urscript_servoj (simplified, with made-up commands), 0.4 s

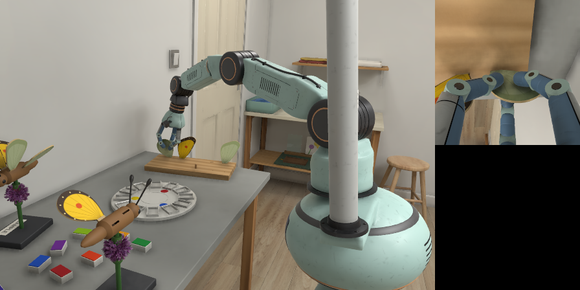R joints 21 62 43 14 58 -15, 679 -234 871, 22 8 -97, 95 -23 20, 16, tips 0 -14 146, 15 9 146, -14 8 147. Torso joints 274. Base. Camera -196 882 1299, 48 -83 -29, -86 -51 4
servoj([0.3735, 1.0854, 0.7521, 0.2373, 1.0058, -0.2556])
rq_move(227)
set_thumb([0.000, -0.014, 0.146])
set_index([0.015, 0.009, 0.146])
set_middle([-0.014, 0.008, 0.147])
set_torso([0.274])
set_base([0.000, 0.000, 0.0000])

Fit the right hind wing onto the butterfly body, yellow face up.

servoj([0.3724, 1.0922, 0.7515, 0.2378, 0.9988, -0.2561])
rq_move(254)
set_thumb([0.000, -0.006, 0.146])
set_index([0.008, 0.005, 0.147])
set_middle([-0.006, 0.004, 0.147])
